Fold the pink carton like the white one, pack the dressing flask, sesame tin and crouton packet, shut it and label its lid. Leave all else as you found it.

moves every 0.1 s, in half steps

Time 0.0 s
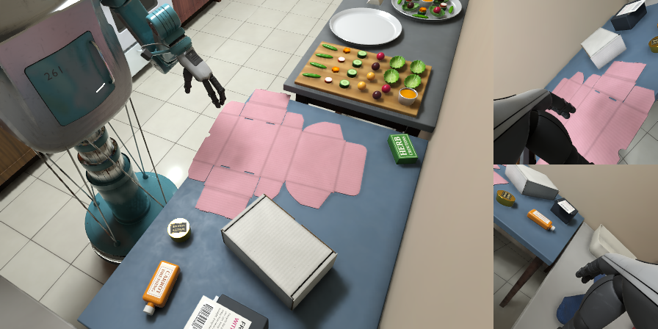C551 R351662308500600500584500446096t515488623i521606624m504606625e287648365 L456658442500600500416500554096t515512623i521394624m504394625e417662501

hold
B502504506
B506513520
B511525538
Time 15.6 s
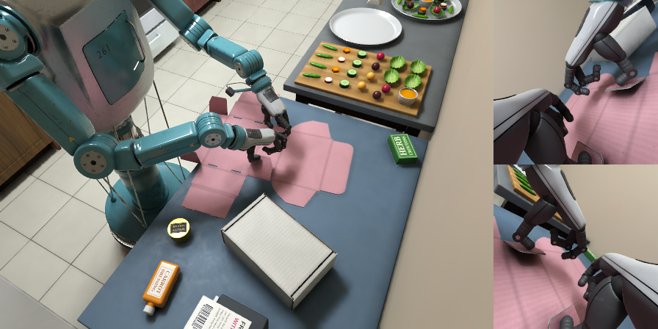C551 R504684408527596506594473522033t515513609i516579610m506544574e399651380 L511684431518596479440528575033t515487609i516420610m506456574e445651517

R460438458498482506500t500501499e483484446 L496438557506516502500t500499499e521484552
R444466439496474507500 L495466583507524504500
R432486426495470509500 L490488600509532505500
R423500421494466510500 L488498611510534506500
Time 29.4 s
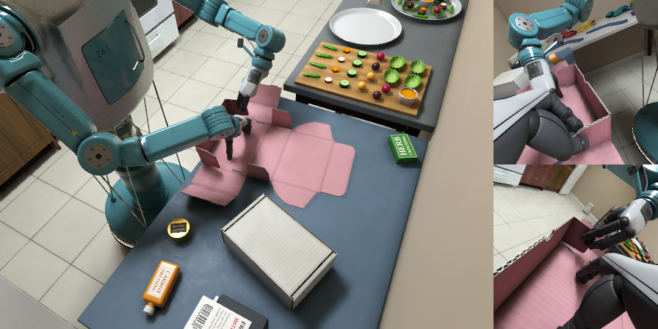C551 R480693427503600503541496591096t515489623i521606624m506603625e406645377 L483682458468594511525497597000t516463624i522450625m505449625e459637528

Rm499496502 L508516499505500515500
Rt499506501
Rm499497502
Rt499505501 L500510500
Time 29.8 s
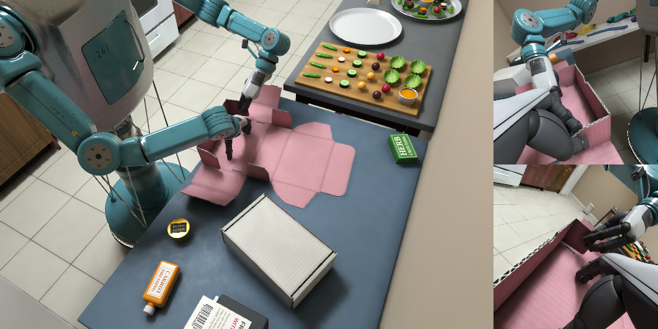C551 R480693427503600503540496591096t515489623i521606624m505604626e406645377 L483683458464593512525497597000t516463624i520450625m505449625e460636524

R500500494492508506500m499498502
R507454492489522509500
R514416493489532509500t501502500m498498501
R510406498491536508500t501496500m499503499
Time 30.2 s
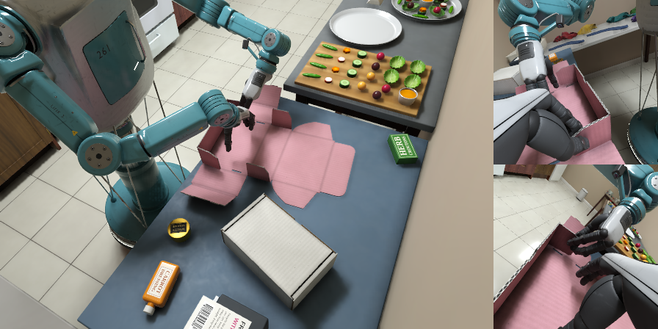C551 R481681426498600497555503584096t514493624i521606624m504602627e407642376 L484683458464593512525497597000t516463624i520450625m505449625e460636524

R502428504491536508500t501495499m500504498
R494454513492538509500
R487478521493538508500
R482492527496538507500
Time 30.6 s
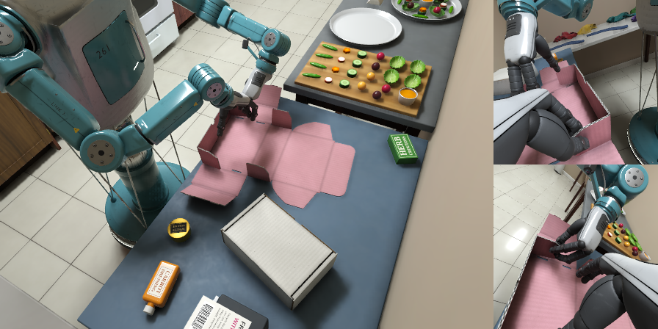C551 R479672429491599493575511565096t515488623i521606624m504606625e409641376 L484683458464593512525497597000t516463624i520450625m505449625e460636524

R480500530496538507500 Lt499487496i500508497
R477504530495538509500
R477504530495538509500
R480504530495540509500
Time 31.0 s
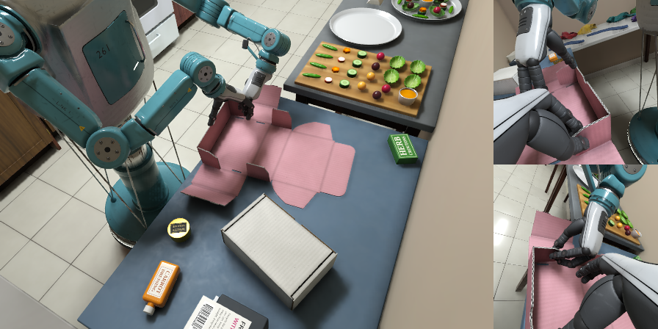C551 R474673435483598494589518541096t515488623i521606624m504606625e409644381 L484683458464593512525497597000t515463624i521450625m505449625e460636524

R481504528496540507500
R481506526496538507500e507500522
R483514523496538507500e511496515
R491522516498538506500e506502521
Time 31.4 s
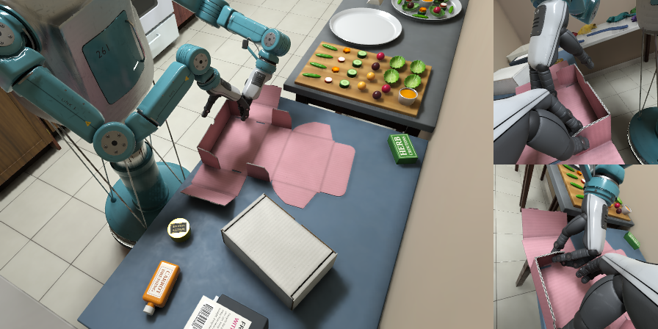C551 R470675440477597497596523514096t515488623i521606624m504606625e410644387 L484683458464593512525497597000t515463624i521450625m505449625e460636524

R498530509499540507500e498512527
R503538503500540506500e492514528
R507544501500536503500e490514523
R508544499500530503500
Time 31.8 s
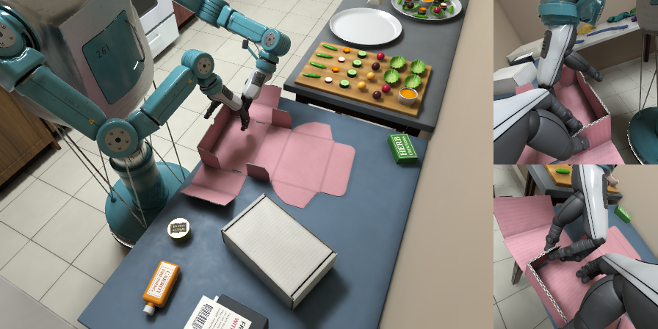C551 R471683441473596504595527487096t515488623i521606624m504606625e409647392 L484683458464593512525497597000t515463624i521450625m505449625e460636524

R507540498500522503500
R508536497
R507530498
R504528498
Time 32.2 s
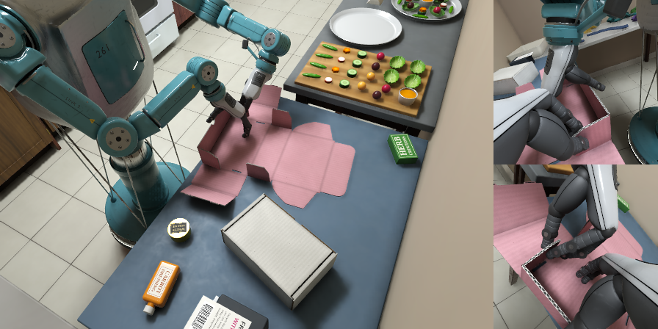C551 R472688441473596506594527480096t514483621i521606624m504604625e408648394 L484683458465593512525497597000t515463624i521450625m505449625e460636524

R500530497
Rt501507502m501503500
R497528497t501509503m501504500
Rt502510504m501505501
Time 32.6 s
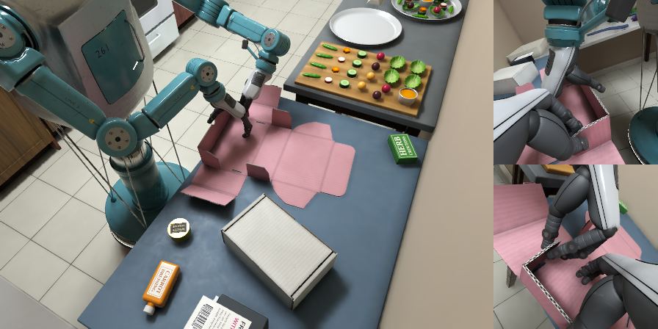C551 R473689441476597506595525480096t515484621i521606624m503603624e408649394 L484683458465593512524497597000t514463624i521450625m505449625e460636524

R497526497500500506500t501509503m501506501
Rt501510503m502507501
Rt501512504m502508501
Rt502511504m502509501
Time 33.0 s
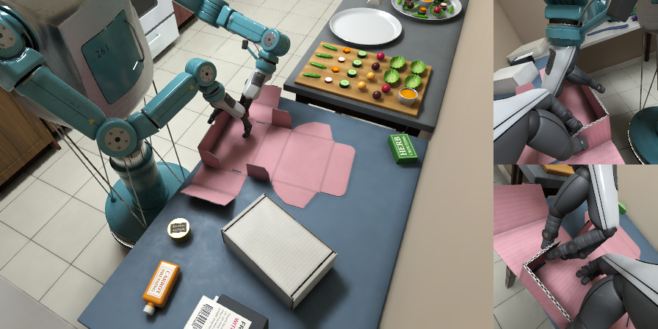C551 R472689441476597506595524480096t515485622i521606624m503603625e408649394 L484683458465593512524497597000t514463624i521450625m505449625e460636524

Rt502511503m502510500
Rt502512504m502510500
Rt502514504m502511499 Lt503487495i499507497
Rt502515505
Rm503512499
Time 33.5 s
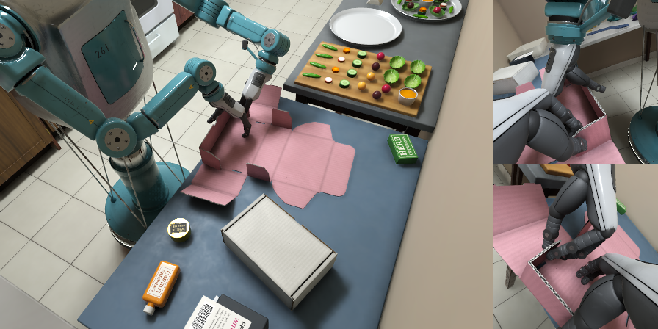C551 R472688441476597506595524480096t515487623i521606624m503604626e407649394 L484684458465593512524497597000t512463624i520450625m505449625e460636524

Rt501514504m503512498 Lt502494499i500503499m500503499
Lt500500501i501500500m500499500
Rm503513498 Lt500501500i500499500
Rt501506502m503514498 Lt501501500i500498500m500498500
Rt500503501m503515498 Lt501502499i500498500m500498500
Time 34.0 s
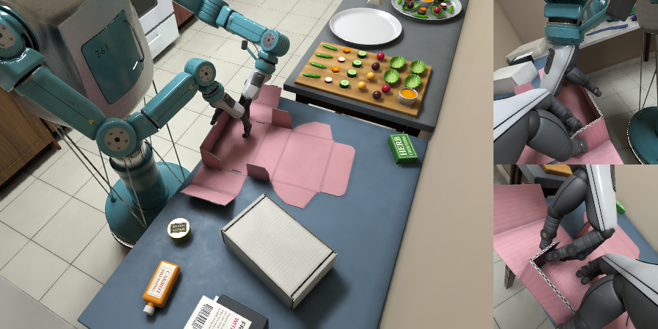C551 R472689441477597505595524479095t516494625i521606624m504603626e407649394 L483684458465593512525497597002t512465624i521448626m505448625e460636524

Rt500502501m503516498 Lt501503500i500497500m500496500
Rt500501500 Lt502509500i500488500m500489500
Rt500499500 Lt502513500i500483500m500486500
Rt499498499m502515498 Lt502510500m500487500
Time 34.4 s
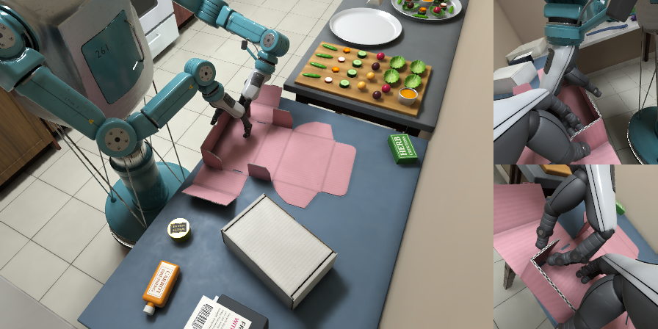C551 R473689441478597505595523479096t516494625i521606624m505605625e407649394 L483684458465593512525497597019t514472624i521439626m505438625e460636524

Rt499497499 Lt501504500
Rt499497499m502516498 Lt501500500
Rt499497499
Rm502517497
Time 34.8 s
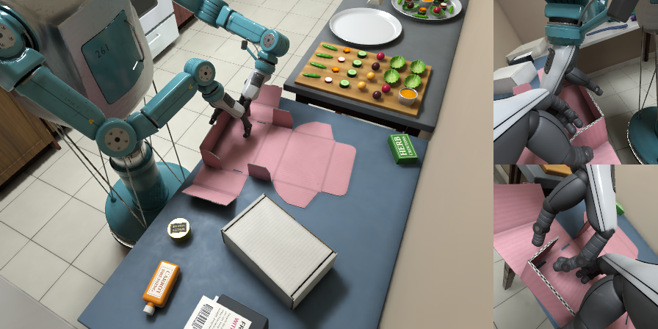C551 R473689441478597505595522479096t516489623i521606624m504605625e407649394 L483684458465593512525497597031t515476624i521430626m505431625e460636524

Rt499499499
L523500498492500493500
Rt499501500m502518497 L553496493483500483500
Rt499502500 L573494489480498475500
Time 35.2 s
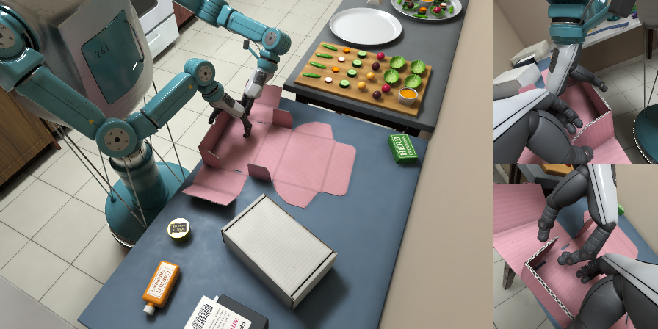C551 R472689441478597505595522479096t516488622i521606624m504605625e407649394 L488683457470595507525501597031t515476624i521430626m505430625e460636524

Rt499503501m501518497 L577494484479500472500
Rt499504501 L574498479485500469500
Rt500505501 L573502473490500465500
Rm501519496 L573504468496500465500
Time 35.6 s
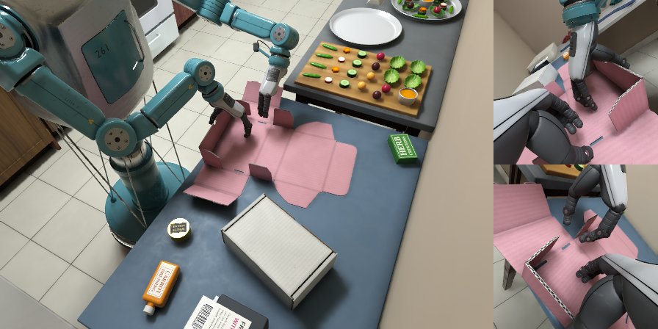C551 R473689441478597505595522479096t515490623i521606624m504608625e407649394 L504682453492600496525506597031t515476624i521430626m505430625e462633521

Rm501516497 L571504466497500463500
Rm501513498 L558504473499500470500
Rm501510499 L538504483500500479500
Rm501507499 L519504490
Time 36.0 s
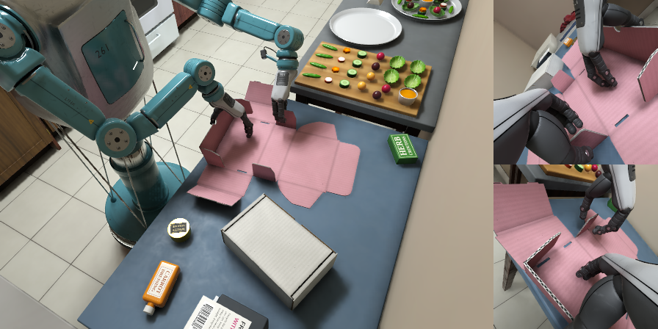C551 R473689441479598505595522479096t515493623i521606624m504615624e407649394 L516682447513599494527502596031t515476624i521430626m505430625e464630515

Rm501504500
Rm501503500 L504504498
Rm501501501 L503502500500500500500
Rm501500501 L503502500
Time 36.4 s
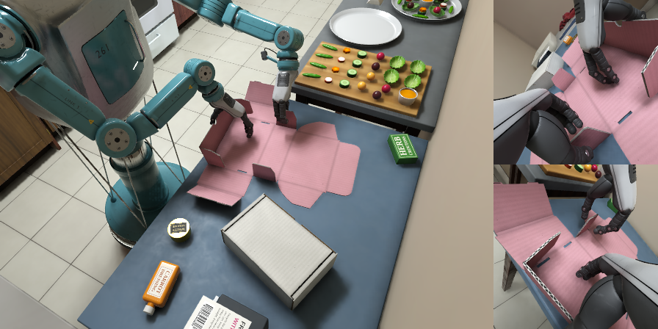C551 R473689441479598505595522479096t515492623i521606624m504614624e407649394 L517682447515599494527501596031t515476624i521430626m505430625e464630515

Rm501498502
Rm500497502
Rm500496502
Rt500502501m500495503 L503506497
Rm500493503
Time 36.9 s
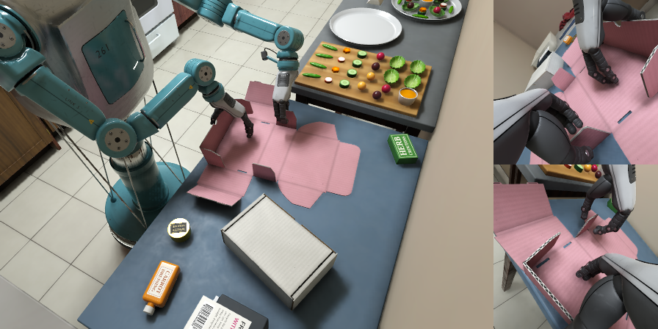C551 R473689441479598505595522479096t515491623i521606624m504613624e407649394 L517683447515599494527501596031t515476624i521430626m505430625e464630514

Rm500492503
Rm500491503
Rt501502500m500490503
Rm500489503
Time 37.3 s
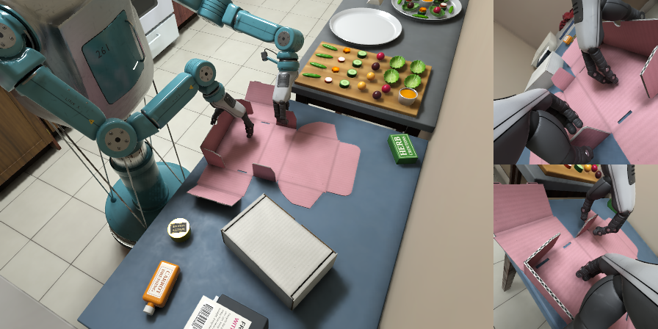C551 R473689441479598505595522480096t516491623i521606624m504612624e407649394 L517683447515599494527501596031t515476624i521430626m505430625e464630514

Rm500488503
Rm500488503
Rm500487503
Rt499502501m500486504
Rm500485504
Rm500484504
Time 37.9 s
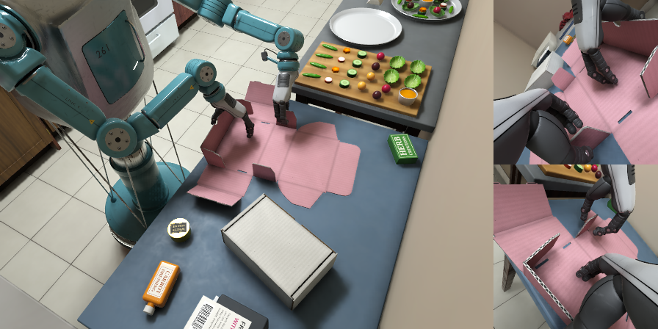C551 R474689441479598505595522480096t516491623i521606624m504611624e407649394 L517683447515599494527501596031t515476624i521430626m505430625e464630514

hold
Rm500483503
Rt499502500m500482503
Rm500481503
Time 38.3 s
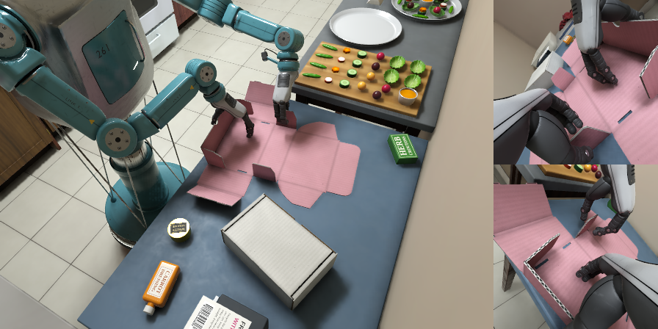C551 R474689441479598505595522480096t516491623i521606624m504609625e407649394 L517683447515599494527501596031t515476624i521430626m505430625e464630514

hold
Rm499484503
hold
Rt500501500m499489503
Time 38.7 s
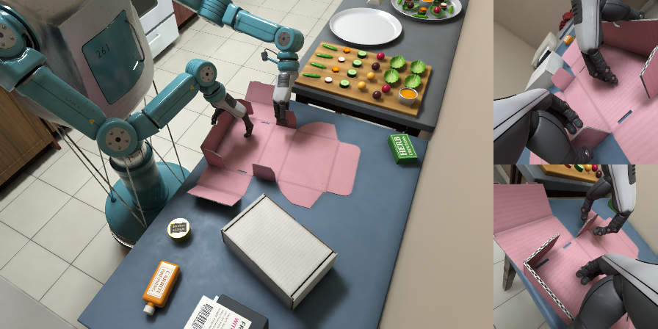C551 R474689441478597505595522480096t515492623i521606624m504601625e408649394 L517683447515599494527501596031t515476624i521430626m505430625e464630514

hold
Rm500492502
Rm500493502
Rm500495502
Rm500496502
Rm500497502
Rm500497502
Rm500498502 Lt500499500i500502500m500501500
Rm500499502 L511502499t500495500i500506500m500505500
Rm500500502 L527502499
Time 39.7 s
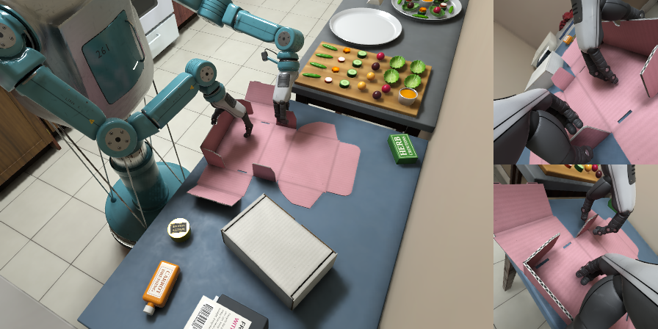C551 R474689441478597505595522480096t516492623i521606624m504602626e408649394 L517683447515599494527501596028t515475624i521432626m505432625e464629514

Rm500501501 L525500498i500506500m500505500
Rm500501501 Lt500496500i500506500m499505500
Rm500502501 L504502501t500496500i500506500m499505500
Rm500503501 Li500506500m500505500
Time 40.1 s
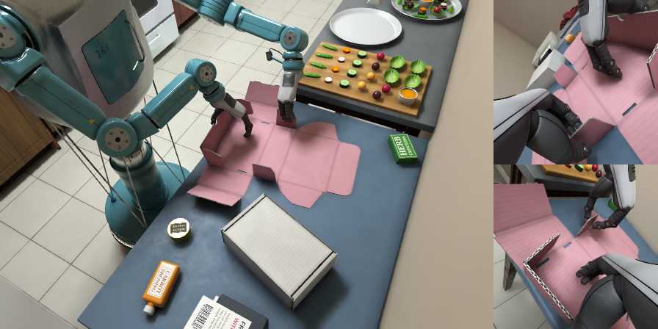C551 R473689441478597505595522480096t516492623i521606624m504603625e407649394 L520683447515599494527501596016t515470624i521440626m504438626e465627510

L503502500t500496500i500506500m500506500
Rm500504501 Lt500496500i500506500m500506500
Lt500496500i500507499m500506499
Rm500505501 Lt500496500m500506499
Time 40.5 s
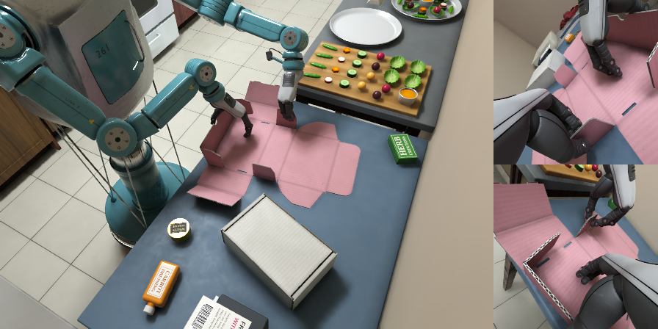C551 R473689441478597505595522480096t516492623i521606624m504603625e407649394 L520683447515599494527501596004t515465624i521447626m504445625e465627510

Lt500496500
Rm500506501 Lt500499500i500501500m500499500
Lt501493497i500504498m500500499
Rm500507501 Lt501488495i499508496m500503498
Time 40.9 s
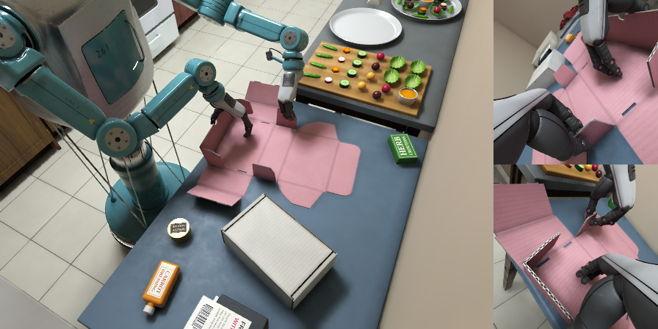C551 R473689441478597505595522480096t516492623i521606624m504604625e407649394 L520683447515599494527501596001t515464624i521448625m504447625e465627510

Lt501485495i499510496m501505498
Rm500508501 Lt501487495i499510496
L494496500
Rm500509500 L485488503m500504498
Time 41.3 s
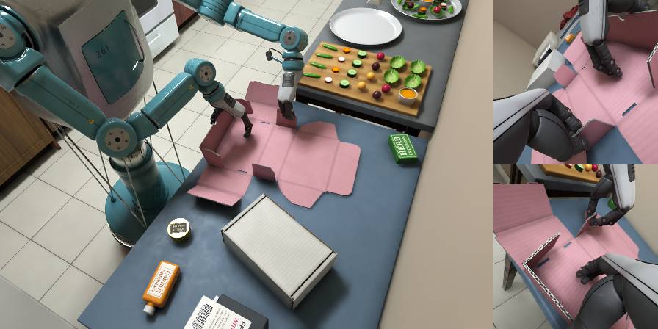C551 R473689441478598505595522480096t516492623i521606624m504604626e407649394 L520683447515599494527501596000t515462623i521449625m505448625e465627511

L476484506
Rm500510499 L471484509
Rm500511499 L470488511
L468492512
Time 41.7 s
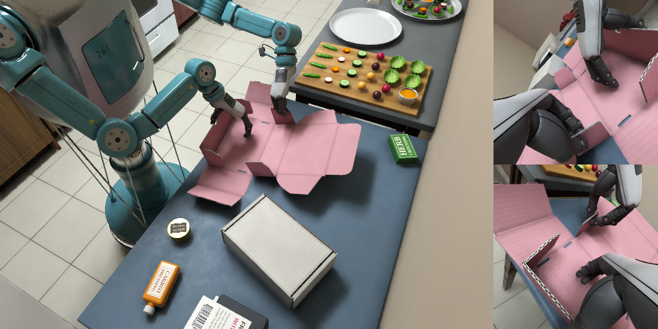C551 R473689441478598505595522479096t516492623i521606624m504604626e407649394 L515680448516599494526501596000t514462623i521450625m504448624e463631519

Rm500512499 L468494512t504487495
L467498514
Rm501512499 L468504512497498492500
Rm501513499 L471506512491498477500
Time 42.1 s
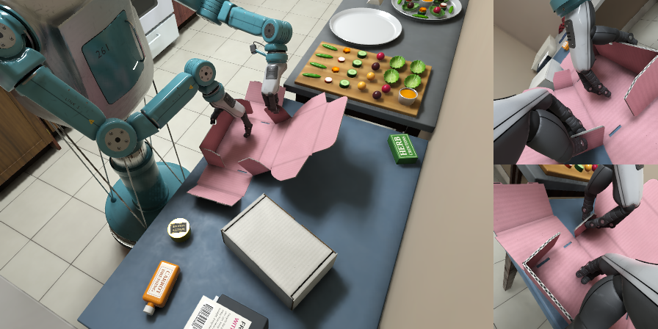C551 R473689441478597505595522480096t516492623i521606624m504604626e407649394 L508679450518598493526502597000t513462623i521450625m504448624e460635527

Rt499501500 L471510512488498468500
L472512511487500465500
Rm500514498 L472514511487500465500t506487496
L472516511486500464500
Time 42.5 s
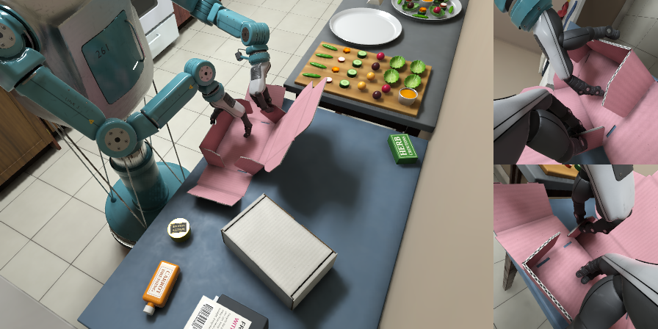C551 R473689441478598505595522479096t516492623i521606624m504605626e407649394 L504680452543589485526504596000t513462623i521450625m504448624e452642539

L472520511486500464500
Rm500515498 L475522510489500464500
L483516507492500475500
L492510503496502489500
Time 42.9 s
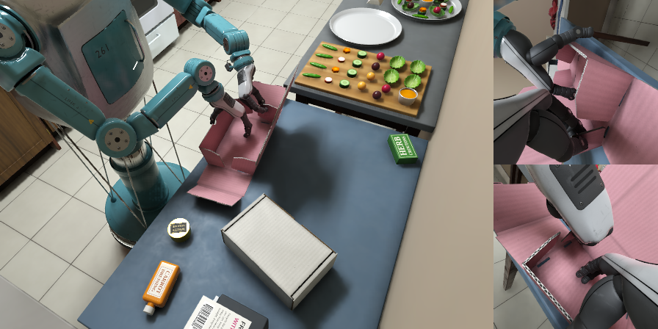C551 R473689441478597505595522479096t515492623i521606624m504605625e407649394 L500682454563575478527506596000t514463624i521450625m504448624e442647547

hold
Rm501515497
hold
hold
Rt500500501m501516498 Lt507486495
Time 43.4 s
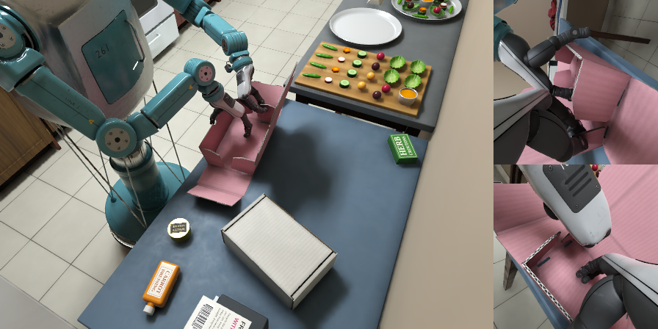C551 R473689441478597505595522479096t515492623i521606624m504606625e407649394 L500682454564574477528506596000t514462624i521450625m504448624e441647548

hold
hold
Lt504490497i499506498m500503499
Lt501497499i500502499m500501499
Rt501502500 Lt500501500i500499500m500499500
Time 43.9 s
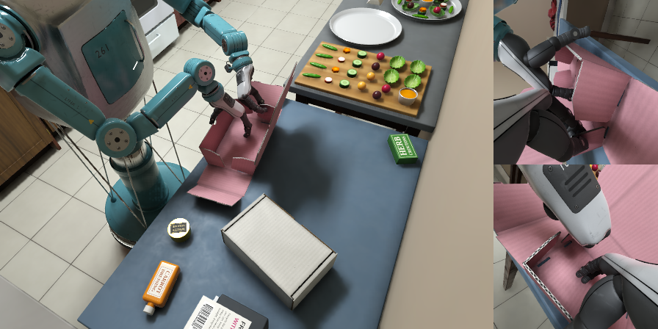C551 R473689441478597505595522479096t515491623i521606624m504606625e407649394 L499682454564574477528506596000t514463624i521449625m504447625e441647548

Rm500516497 Lt500501500i500499500m500499500
Lt500502500i500498500m500498500
Rt500501500 Lt500502500i500497500m500497500
Lt501506500i500491500m500492500
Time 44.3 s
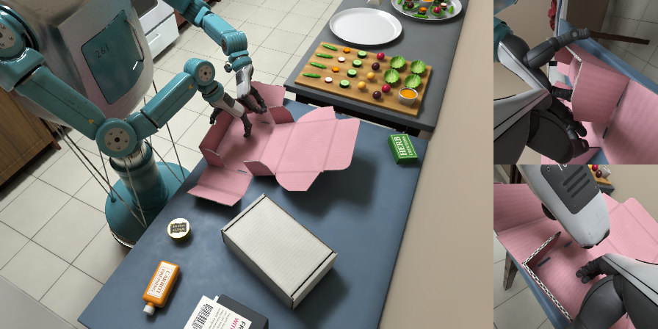C551 R473689442478597505595522479096t516492623i521606624m504606625e407649394 L499682454563574477528506596005t514465624i521447625m504444625e441647548

Lt501506500i500489500m500491500
hold
Rm501516497 Li500494500
L504498498499498504500m500498501
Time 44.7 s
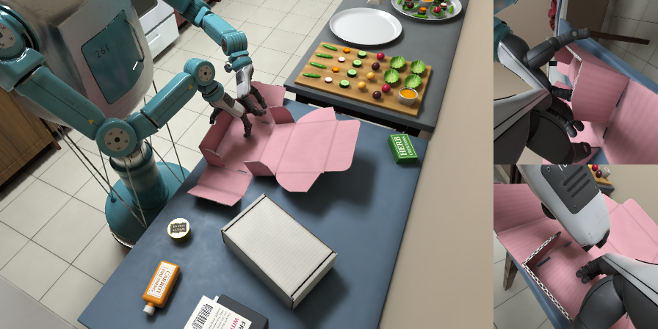C551 R473689442478597505595522479096t516492623i521606624m504606625e407649394 L499682454563574477528506596019t515471624i521436625m504436625e441647548

L506480500503496518500
L510462501505492531500
L511456502504488538500
L511462502503486537500
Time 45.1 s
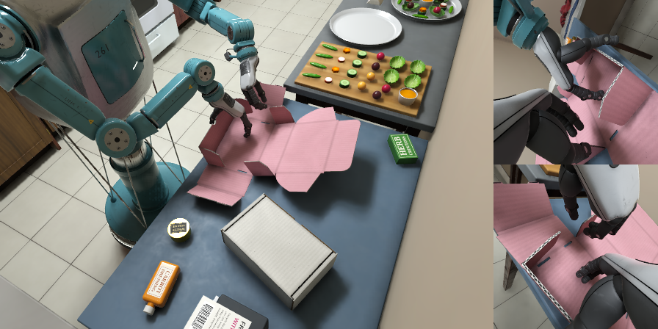C551 R472689441478597505595522479096t516491623i521606624m504606625e407649394 L500675454547587483520509598020t515471624i521435625m504435625e446644546

Rt499501500 L511474502501484535500
L512484505500480534500
L512494505499474531500
Rm501517496 L513498506498472530500
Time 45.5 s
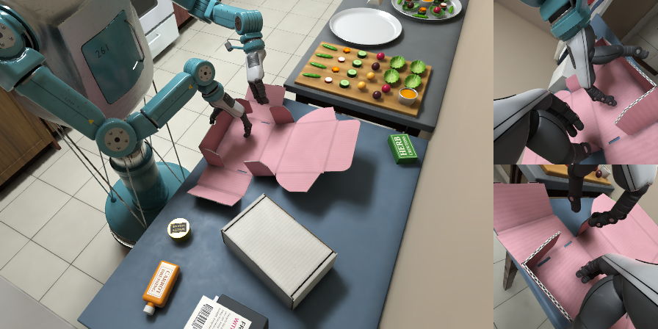C551 R472689441478597505595522479096t516492623i521606624m504606625e407649394 L500672456528595488501512599020t515471624i521435625m504435625e450642542

L512500508496472529500
L512500508496472529500
Rm500517497 L512502508496472529500
L513502506496474529500
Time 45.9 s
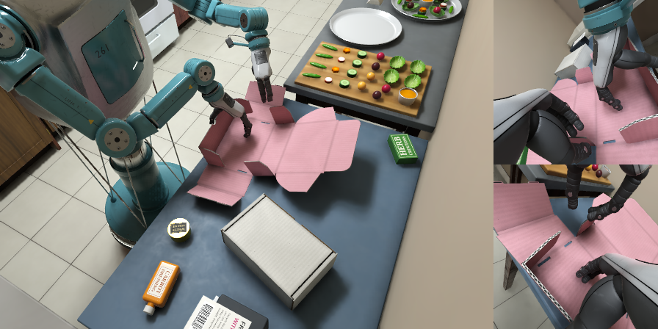C551 R472689442478597505595522479096t516492623i521606624m504607625e407649394 L501672458509599489479513597020t515471624i521435625m504435625e451642541

L513502509499474528500
L513500509499472528500
L512500508496472529500
L512502508496472529500
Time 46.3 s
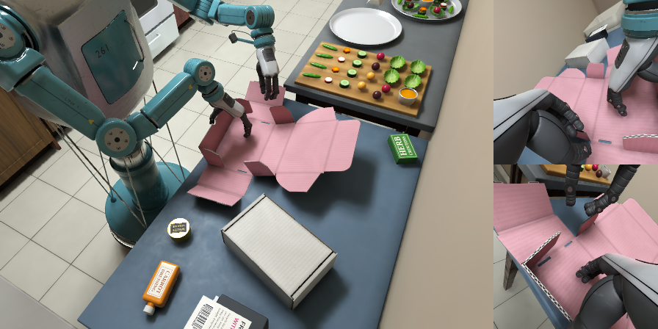C551 R472689442478597505595522479096t516492623i521606624m504607625e407649394 L503671459491599487458508590020t515471624i521435625m504435625e452642539

L513502509498472530500
Rm501516498 L513502509498474530500
L513502509498474527500
L511504509498472527500
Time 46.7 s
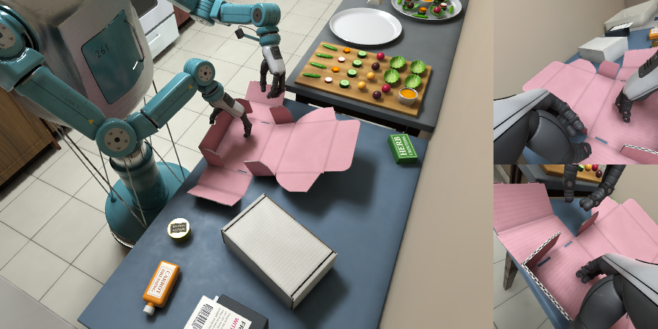C551 R472689442478597505595522479096t515492623i521606624m504606625e407649394 L504671461474595482440498580020t515471624i521435625m504435625e453641537

Rt500501500 L511504509496472529500
L512504510498472530500
L513502509498472530500
L512502510496472529500
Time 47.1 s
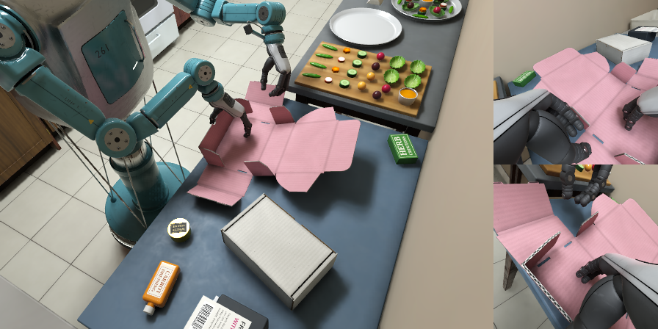C551 R473689441478598505595522479096t516492622i521606624m504606625e407649394 L505670463459587473426486566020t515471624i521435625m504435625e453641537

L511502509498474527500
L509504511499474528500
Rm501517497 L512504510498472530500
L511506512496472529500
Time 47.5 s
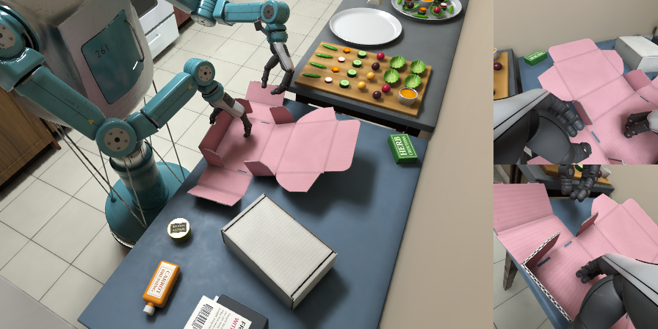C551 R472689441478598505595522479096t516492622i521606624m504606625e407649394 L506670465448576462419470551020t515471624i521435625m504435625e454641536

L511504509496472529500
L511504509498474530500
L509504511499474528500
L508504509498474527500
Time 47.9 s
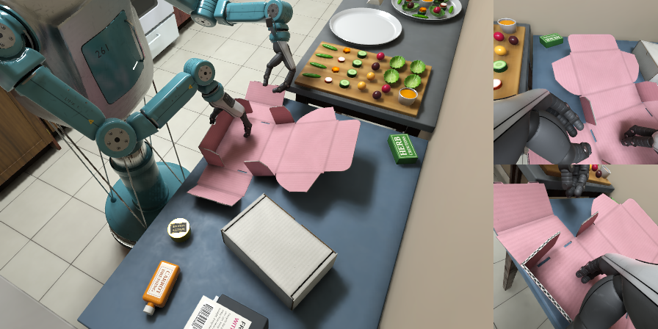C551 R472689441478598505595522479096t516492622i521606624m504606625e407649394 L507670467442564449418454535020t515471624i521435625m504435625e454641536

L506506508497478521500
L507504504498486514500
Rm500517496
L504502498500498503500
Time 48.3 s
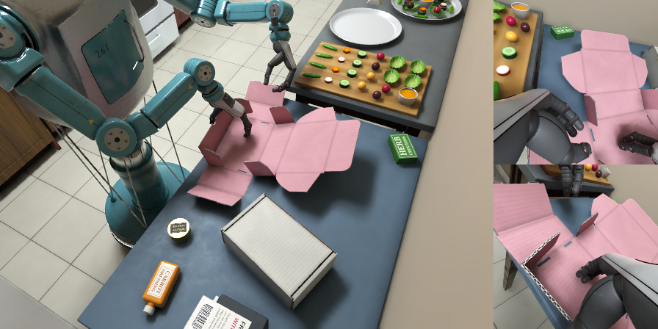C551 R472689442478598505595522479096t516492622i521606624m504606625e407649394 L507670468442558443420447529020t515471624i521435625m504435625e453642536

hold
hold
Rt501500501
hold
Rm501517497 Lt500500501i500499501
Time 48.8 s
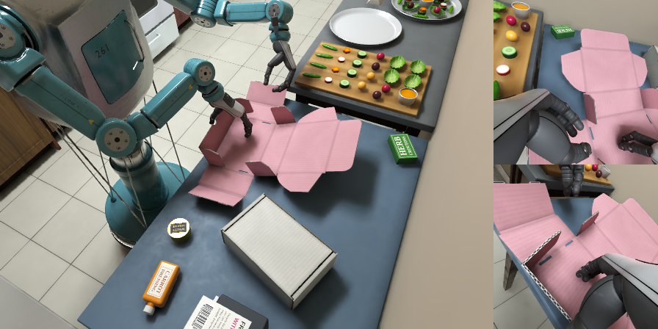C551 R473689442478597505595522479096t516491623i521606624m504610624e407649394 L507670467441558443420447529021t515471624i521435625m504435625e453642536

Lt500509502i501488501m500495500
Rt500502500m501513498 Lt500530502i501470499m500481501
Rt499502500m501512498 Lt500549493i500447488m500457495
Lt499552484i500450484m500445486
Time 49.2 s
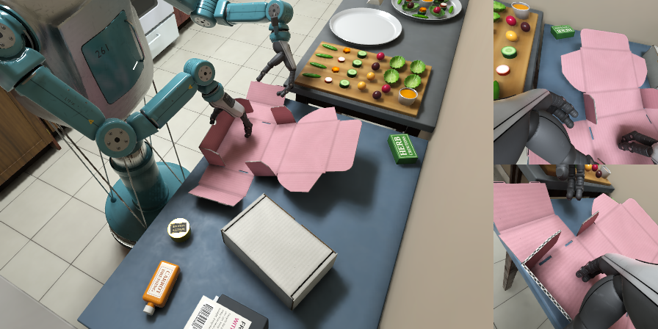C551 R473689441478598505595522479096t516492623i521606624m504610624e407649394 L507670467441558443420447529090t515506624i521396622m504407625e453642536

Rm501511499 Lt498538481i499467485m500453482
Lt498521486i500483489
Rm500510499 Lt501509492
hold
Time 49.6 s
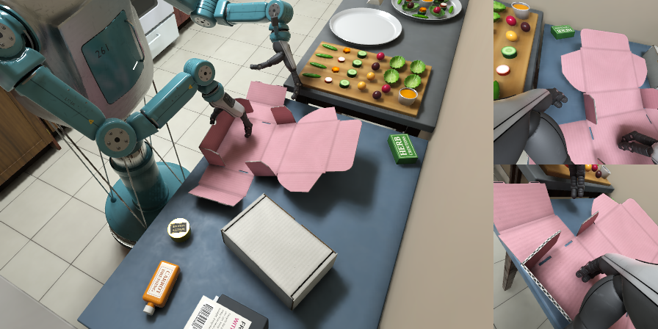C551 R473689441479598505595522479096t516492623i521606624m504609625e407649394 L507670467442558443420447529096t514535607i521371608m504370609e453642536

Rt499501500m500509499
hold
Rm501508499
hold
Rm501508500
Rm500507500
hold
Rm500506500
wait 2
Rm500505500
L505510491502498504500
Rm500505501 L510532464503490515500
